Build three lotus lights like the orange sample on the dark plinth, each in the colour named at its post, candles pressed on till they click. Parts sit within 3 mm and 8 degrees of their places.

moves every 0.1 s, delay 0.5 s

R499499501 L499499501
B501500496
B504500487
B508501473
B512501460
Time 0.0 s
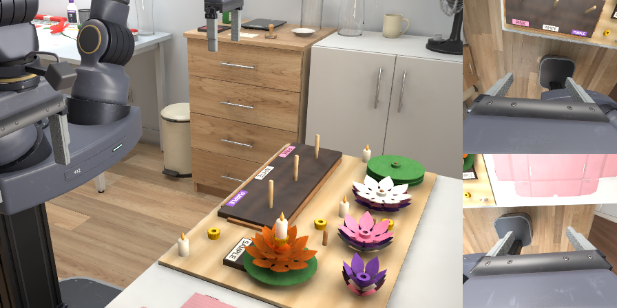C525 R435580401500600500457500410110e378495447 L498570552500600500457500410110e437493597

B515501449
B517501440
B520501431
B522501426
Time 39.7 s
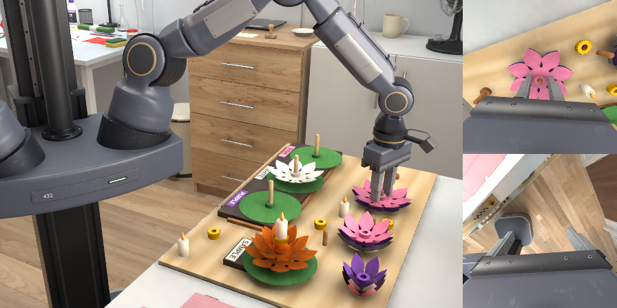C525 R371580383500600500412500452110e351494454 L584642498499600500422500438033e531529512

L499474501
L497460504500499500500
L495455509500498501500
L488462522500495500500e479473512
L480474536500492500500
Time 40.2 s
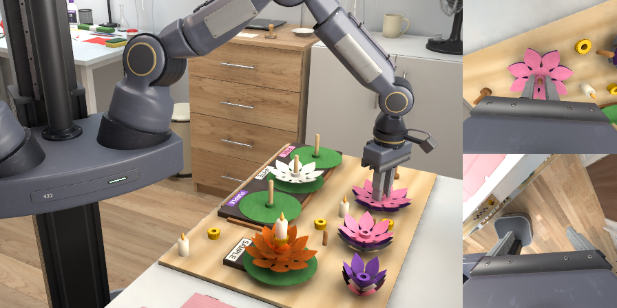C525 R371580383500600500412500452110e351494454 L584642498499600500421500438020e531529512

L475484545500490500500
L474491548500490501500
L473494549500490501500
L473494549500489500500
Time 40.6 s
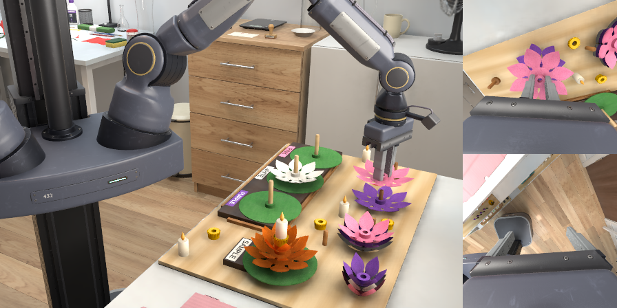C525 R371580383500600500412500452110e351494454 L584628500500600500422500437020e525520515

L474494549500489500500
L474495549500490500500
L475499546500491500500
L477504541500491501500
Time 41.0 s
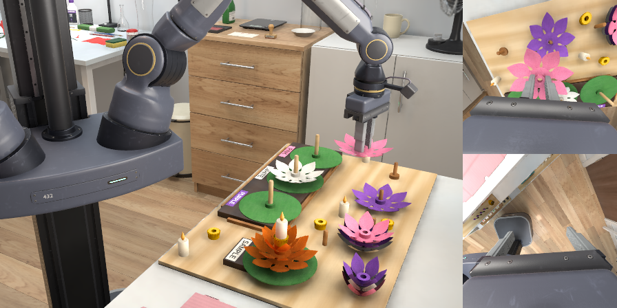C525 R371580383500600500412500452110e351495454 L575620517500600500431500427020e516509524

L484512529501494501500
L491518515501497500500
L497513505
L499505502
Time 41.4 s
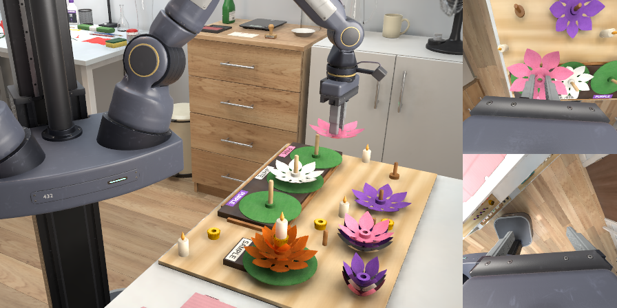C525 R371580383500600500412500452110e351495454 L564618538500600500443500418020e509504533

hold
L499499500
hold
L499501500
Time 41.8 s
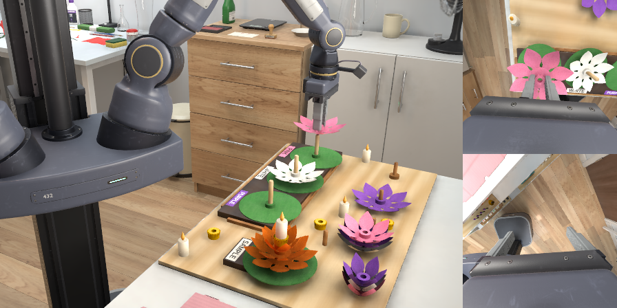C525 R371580383500600500412500452110e351495454 L557623550500600500451500413020e509504536

L499503500
L499507500
L499511501
L499519501
L499525501
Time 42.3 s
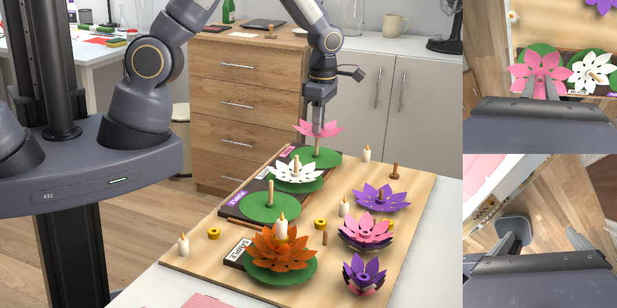C525 R371580383500600500412500452110e351495454 L557624551500600501451500413020e510505536

L499527500
L499523500500499500510
L500513500
L499504501
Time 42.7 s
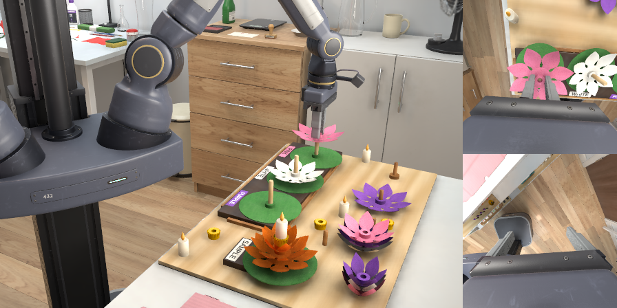C525 R371580383500600500412500452110e351495454 L557628551500600501451500413020e512506536

hold
L499499501
hold
hold
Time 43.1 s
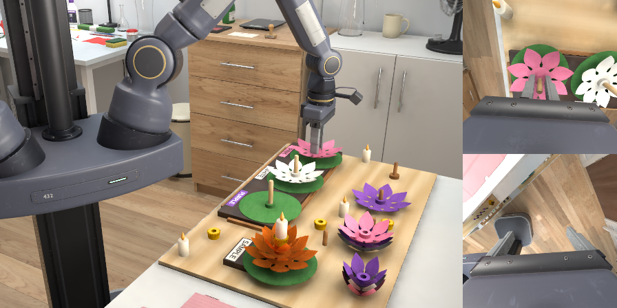C525 R371580383500600500412500452110e351495454 L557639551499600501452500412020e519512536

hold
L500487500
L500473500500500500503
L500458499
L502453494499499500500
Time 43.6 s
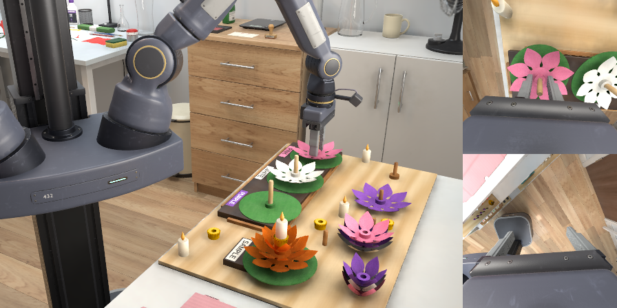C525 R371580383500600500412500452110e351495454 L557639551500600501452500412030e519513536

L510461479499496500500
L519479464500492500500
L525496454500490500500
L526508452500490500500
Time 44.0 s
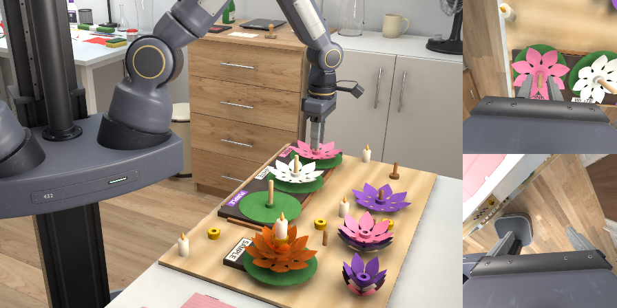C525 R371580383500600500412500452110e351495454 L557632551500600501452500412030e516510535

L526512452500490500500
L526513450500489500500
L526512451500489500500
L526513452499490500500
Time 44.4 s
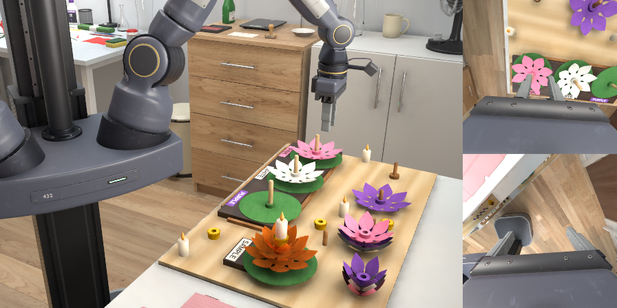C525 R371580383500600500412500452110e351495454 L563618540500600500459500409033e508503533

L524515455499490499500
L521519460500491499500
L514523472500494499500
L506523487
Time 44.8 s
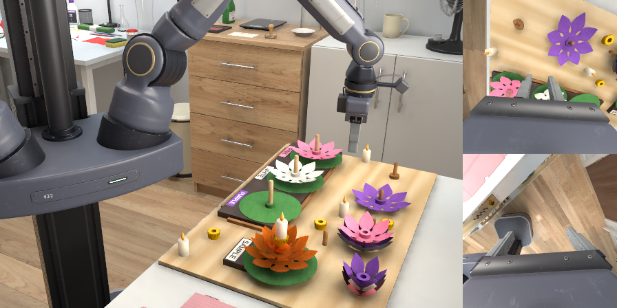C525 R371580383500600500412500452110e351495454 L574623519499600501474501404033e516510522

L501514498499499500500
hold
hold
hold
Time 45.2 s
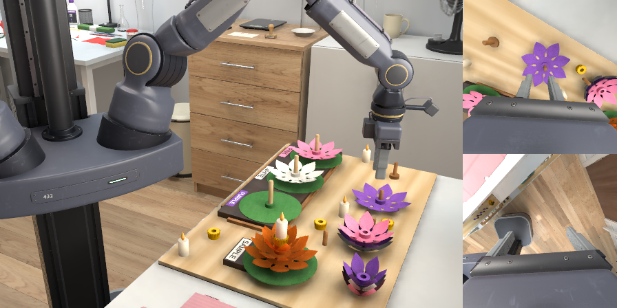C525 R371580383500600500412500452110e351495454 L584632499499600501488501401033e525523508

hold
L500509501
L500518501
L499521500
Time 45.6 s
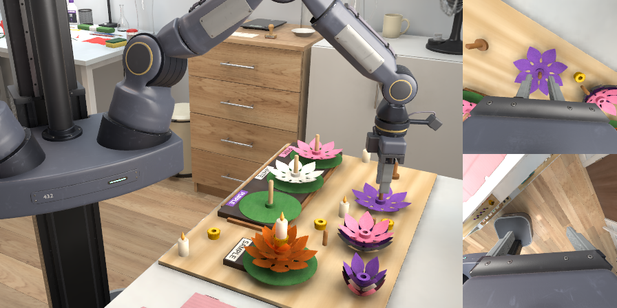C525 R371580383500600500412500452110e351495454 L585636498499600500489500401033e527525507

L500516500
L499509501
hold
hold
L499499500500500499484
